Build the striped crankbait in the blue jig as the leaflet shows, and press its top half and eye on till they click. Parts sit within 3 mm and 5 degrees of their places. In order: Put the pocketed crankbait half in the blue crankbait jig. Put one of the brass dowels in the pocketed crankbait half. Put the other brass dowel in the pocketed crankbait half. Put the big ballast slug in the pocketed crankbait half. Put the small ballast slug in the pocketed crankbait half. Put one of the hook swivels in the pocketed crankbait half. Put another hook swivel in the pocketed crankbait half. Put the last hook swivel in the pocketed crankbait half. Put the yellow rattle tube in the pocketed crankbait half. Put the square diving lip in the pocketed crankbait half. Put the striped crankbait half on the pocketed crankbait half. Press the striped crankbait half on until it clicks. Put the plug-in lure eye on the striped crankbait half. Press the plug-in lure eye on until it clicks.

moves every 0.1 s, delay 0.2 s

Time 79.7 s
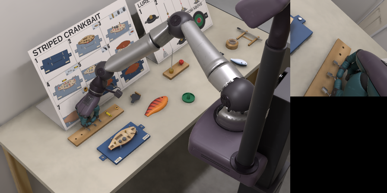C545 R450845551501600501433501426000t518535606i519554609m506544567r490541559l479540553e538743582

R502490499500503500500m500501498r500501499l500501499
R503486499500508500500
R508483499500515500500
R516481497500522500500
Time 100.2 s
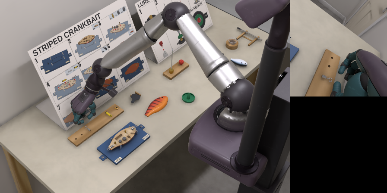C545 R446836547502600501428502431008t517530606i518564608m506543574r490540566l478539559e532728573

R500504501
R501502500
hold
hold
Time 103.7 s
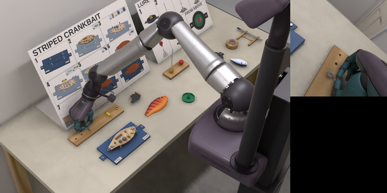C545 R444845545502600501433502426000t518535606i519554609m506543567r490540559l479539554e528738574

R502491500500496500500m500501499r500501499l500501499
R502490500500492500500
R504488499500485500500
R507486498500478500500
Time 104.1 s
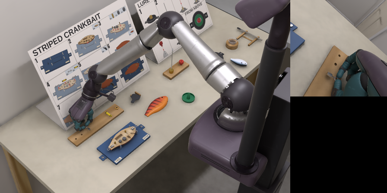C545 R444844545502600501435502424000t518535606i519554609m506544564r490541558l478541552e528737574

R511485496500472500500
R515486495500468500500
R517488494500466500500
R519490493499465500500
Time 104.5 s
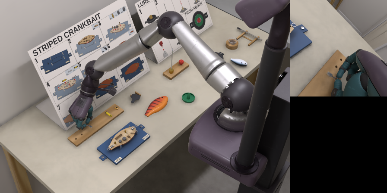C545 R446840545501600502454502411000t518535606i519554609m506544564r490542558l478541552e528738574

R520491492499465500500
R521493492499465500500
R521494492500465500500
R521495492500465500500
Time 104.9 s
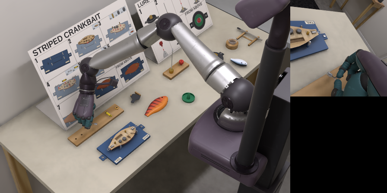C545 R452837542500600502491502400000t518535606i519554609m506544564r490542558l478541552e526739573

R522496492500465499500
R522496492500465499500
R522497492500465499500
R522497492500465500500
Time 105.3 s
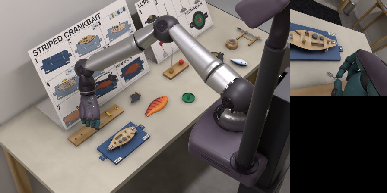C545 R458835540499600501529502404000t518535606i519554609m506544564r490542558l478541552e523740570

R522498492500465500500
R522498492500465500500
R522499492500465500500
R522499492500465499500
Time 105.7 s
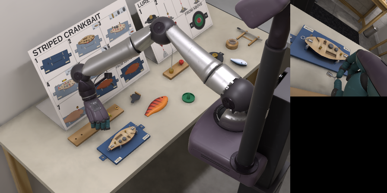C545 R465835537499600501563502422000t518535606i519554609m506544564r490542558l478541552e520738567

R522499492500465499500
R522499492500465499500
R522499492500465500500
R522500492500465500500
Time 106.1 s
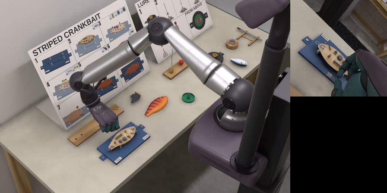C545 R472835535499600500588501452000t518535606i519554609m506544564r490542558l478541552e518736563

R522500492500465500500e497491492
R522500492500465500500
R522500492500465500500
R522499492500465500500
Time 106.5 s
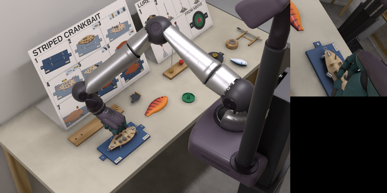C545 R478835532498600500599502488000t518535606i519554609m506544564r490542558l478541552e517732560

R522499492501465500500
R522500492500465500500
R522501492500466500500
R522502492500466500500e500492495
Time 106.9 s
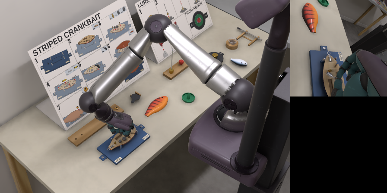C545 R485835529498600499596502527000t518535606i519554609m506544564r490542558l478541552e517728557

R520502493500468500500e502503504
R517502494500472500500e504516515
R514502495500478500500e505526521
R510502497500484500500e505528521
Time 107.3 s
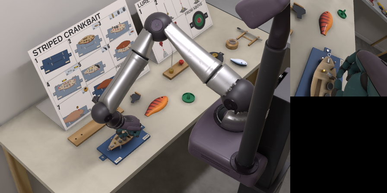C545 R491836527499600499580502560000t518535606i519554609m506544564r490542558l478541552e517728558

R506503497500490501500e504526517
R504504499500494501500e503519512
Re501513506
R502502500
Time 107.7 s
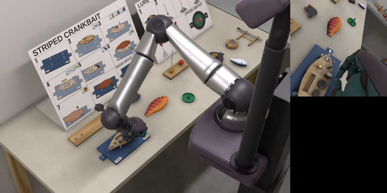C545 R494837526499600498569502573000t518535606i519554609m506544564r490542558l478541552e519735564

hold
hold
hold
R503502498499498498500e508545521
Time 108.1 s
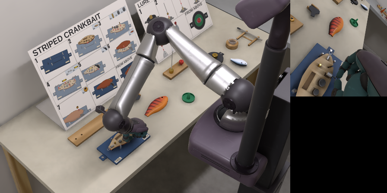C545 R494838526499600498567502574000t518535606i519554609m506544564r490542558l478541552e519737565

R503502499498498497500e519588536
R503502502498500497500t499503499r499501500e523594534
R501502504e519565522
R501502503e509531508
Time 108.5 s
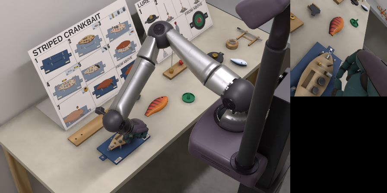C545 R495838525502600497566501575000t518535606i519554609m506544564r490542558l478541552e523756572

R501503501e503508503
R501503500e499495500
R501503501e497489498
R501502501e497488498
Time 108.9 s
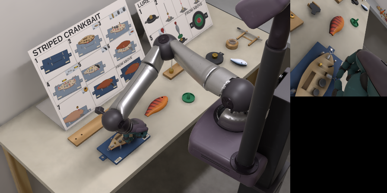C545 R495839526502600496567501574000t517534607i519553608m506544564r489542558l478541552e525762574

R501502501500501501500e497490498
R501502500
R501502500
hold
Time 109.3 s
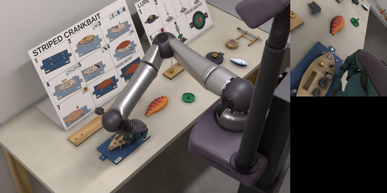C545 R495840526502600497567501574000t516534607i519553608m506544564r489542558l478541552e524759573

hold
hold
Rt501504498
hold
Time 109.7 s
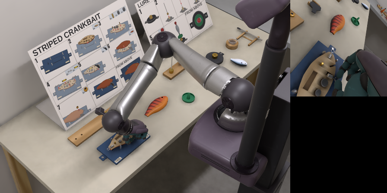C545 R495840526501600496567502574000t516534607i519553608m506544564r489542558l478541552e524759573

Rt501503499i501497499
Rt500501500i500499500
Rt500498500i500502500
Rt499496501i499504500
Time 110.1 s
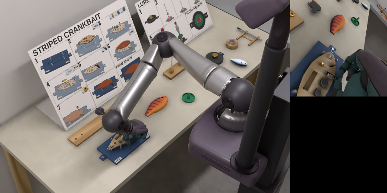C545 R495840526501600496567502574000t517534607i519553608m506544564r489542558l478541552e524759573

Rt500493500i499510500m500500501r500500501l500500501
Rt501496500i499509500m500499505r500498503l500500503
Rt501500499m500500506r501498504l500499503
Rm500500506r500500502l500500503
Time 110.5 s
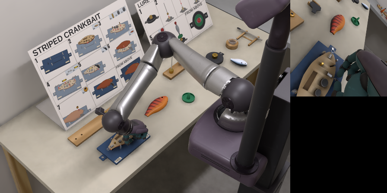C545 R495841526501600496567502574008t517529607i518560608m506544565r490542558l478541552e524759573

Rm500500505r500500502l501498504
R501498499m500500504r500500502l501499504e500504500
R500496498500499500500m500500502l501499503
R500492498m500500501r500500502e503509502
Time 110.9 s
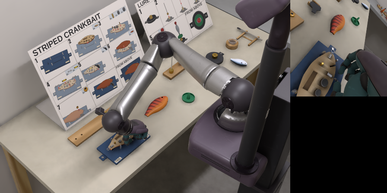C545 R495841526501600496567502574008t517530606i518564608m506543572r490541562l478540557e524759573

R500487499r500500502e503508502
R501486500r500500502l500500501e503505502
R501487500r500500502
hold
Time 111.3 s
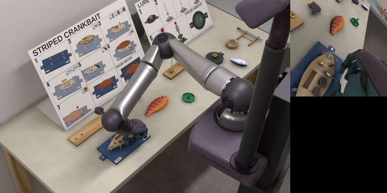C545 R494837526502600496567502574008t517530606i518564608m506543574r490541565l479539559e525761574

hold
hold
hold
R503502504501501501500e501492502
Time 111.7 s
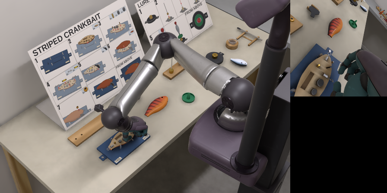C545 R494835526501600496567502574008t517530606i518564608m506543574r490541566l479539560e525761574

R505506509502501502500e502483502
R507509511502501503500e502482501
R508510511501501502500e504484503
R507508507e502487501
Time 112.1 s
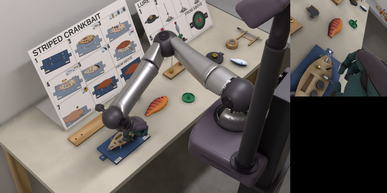C545 R495837528500600498567502574008t517530606i518564608m506543574r490541566l479539560e525757575

R504506504e498489497
R502505501e495488494
R500504499e495488495
R499503498e494488494
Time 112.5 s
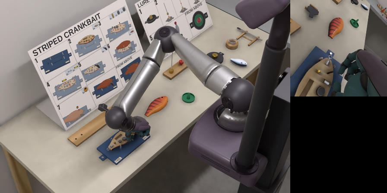C545 R496839529499600498568502573008t517530606i518564608m506543574r490541566l479539560e525753574

R499502497e492489491
R498501497
R498500497
R498500497
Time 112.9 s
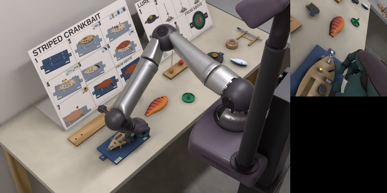C545 R496840529499600498568502573008t517530606i518564608m506543574r490541566l479539560e523750572

R499499497
R499497498
R499494498
R498490497
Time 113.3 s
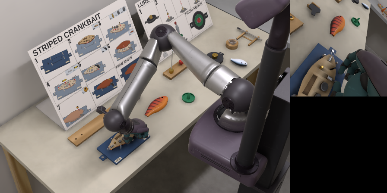C545 R495840528499600498568502573008t517530606i518564608m506543574r490541566l479539560e522749571

R497487496e496485493
R497486495e495481491
R497488496e495482491
Re497488494
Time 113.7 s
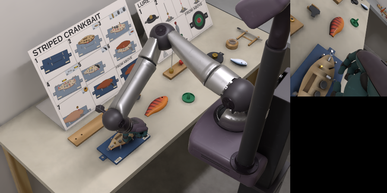C545 R494837527499600498568502573008t517530606i518564608m506543574r490541566l479539560e521746570

R500496499
hold
hold
hold
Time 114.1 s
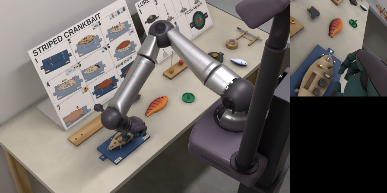C545 R493835526499600498568502573008t517530606i518564608m506543574r490541566l479539560e520743568

R505503505
R509506509501500500500
R512509511
R511509510
R508508507
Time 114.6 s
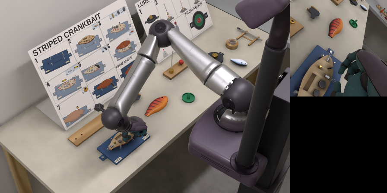C545 R494837527499600499568502573008t517530606i518564608m506543574r490541566l479539560e522743569

R504507504
R502505501
R500504499
R499503498
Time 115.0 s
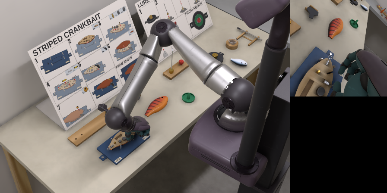C545 R496839530499600499568501573008t517530606i518564608m506543574r490541566l479539560e522743570

R498502497
R498501497
R498501497e497505498
R499500497e498505499
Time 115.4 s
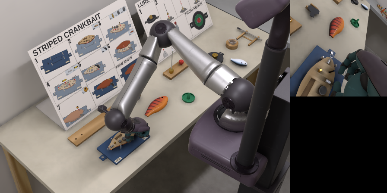C545 R496840529499600499568501573008t517530606i518564608m506543574r490541566l479539560e521744569

R499499497
R499497497
R499494497
R498490497
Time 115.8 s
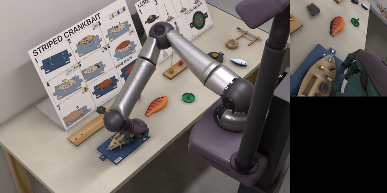C545 R495841528499600499568501573008t517530606i518564608m506543574r490541566l479539560e521745569

R497486496
R497486496
R498489496
R499493498
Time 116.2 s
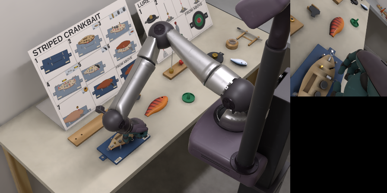C545 R494838527499600499568501573008t517530606i518564608m506543574r490541566l479539560e520743568

hold
hold
hold
R501499500
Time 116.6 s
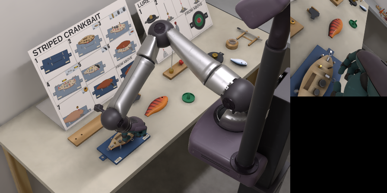C545 R493835526499600499568501573008t517530606i518564608m506543574r490541566l479539560e520742568

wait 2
R502499499
R503500497499502500500
R505501494498504500500
R507503491497507500500e500498500
R510503488496511501500e499495497
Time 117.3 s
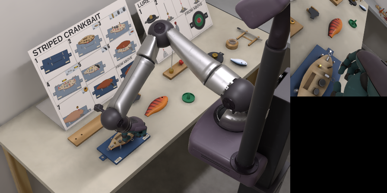C545 R493835525499600498569502572008t517530606i518564608m506543574r490541566l479539560e520742568

R513504485496514500500e499492497
R515504480495517500500e498491495
R517504477494521499500e499491496
R519503473494525499500e499488495
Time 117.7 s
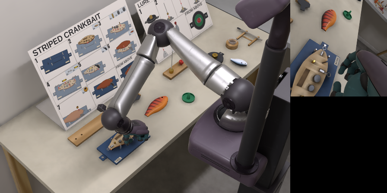C545 R497837520498600494578505562008t517530606i518564608m506543574r490541566l479539560e520740567

R520502470494529499500e500486495
R520501466495534498500e499485493
R519499463495538497500e499484492
R518497460496543495500e499483491
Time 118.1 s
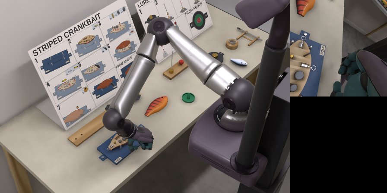C545 R502838511497599489593507536008t517530606i518564608m506543574r490541566l479539560e519736565

R516495458497547494500e500482491
R512493457499552492500e500481490
R506491456501556490500e501480490
R500489456502560488500e501480489
